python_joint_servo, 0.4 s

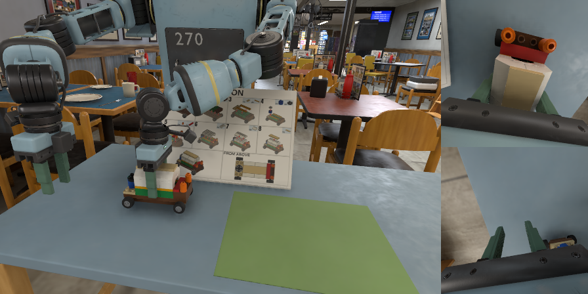R joints 84 29 -85 61 -104 76 -54, 583 -250 113, 1 -1 -100, -100 5 -1, 40. L joints 81 -6 -99 55 -107 71 -27, 478 -64 59, 1 0 -100, 100 -5 1, 63. Torso joints 486. Base. Camera 1044 137 401, -92 -7 -37, -9 100 2
right.servo_j([1.468, 0.503, -1.490, 1.066, -1.818, 1.332, -0.943])
right.gripper.move(0.040)
left.servo_j([1.419, -0.107, -1.727, 0.952, -1.870, 1.246, -0.479])
left.gripper.move(0.063)
torso.move(0.486)
base.move(0.000, 0.000, 0.000)

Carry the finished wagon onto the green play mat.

right.servo_j([1.467, 0.503, -1.491, 1.067, -1.818, 1.331, -0.943])
left.servo_j([1.454, 0.166, -1.722, 1.170, -1.858, 1.233, -0.536])
left.gripper.move(0.051)
